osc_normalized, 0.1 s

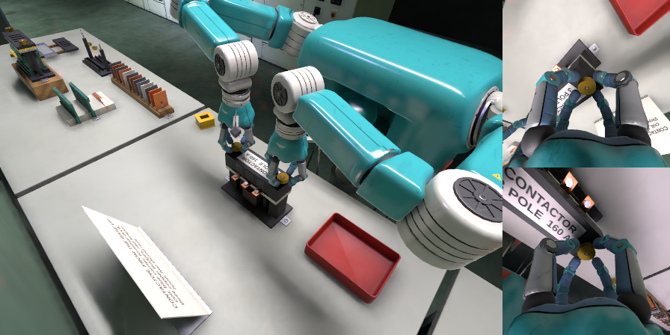R 365 -144 149, -1 -1 -100, 15 -99 1, 31, tips 0 -22 123, 23 0 123, 0 22 123, -22 0 123. L 344 7 146, 0 0 -100, -14 99 0, 31, tips 0 23 123, 22 0 123, 0 -22 123, -23 0 123. Base. Camera 670 289 588, -45 -55 -70, -79 61 3

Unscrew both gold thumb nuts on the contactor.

[0.000, 0.000, 0.000, 0.000, 0.000, 0.113, 0.70, 0.000, 0.012, 0.000, -0.013, 0.000, 0.000, 0.000, 0.000, 0.000, 0.000, 0.000, 0.000, 0.001, 0.003, 0.006, 0.000, 0.002, 0.012, 0.64, 0.000, 0.000, 0.000, 0.000, 0.000, 0.000, 0.000, 0.000, 0.000, 0.000, 0.000, 0.000, 0.000, 0.000, 0.000]
